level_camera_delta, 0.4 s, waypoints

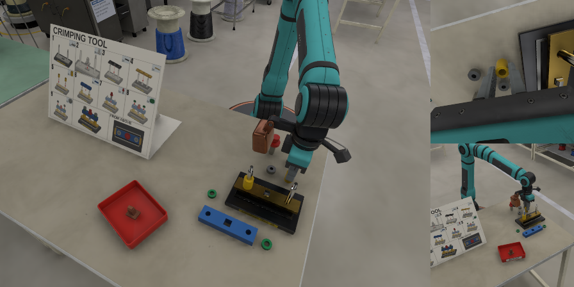R 220 521 391, 0 100 0, -44 0 -90, 23. Base. Camera 564, 2 73 69, 100 -3 0

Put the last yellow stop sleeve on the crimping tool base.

R490402472500500500477 B500500500
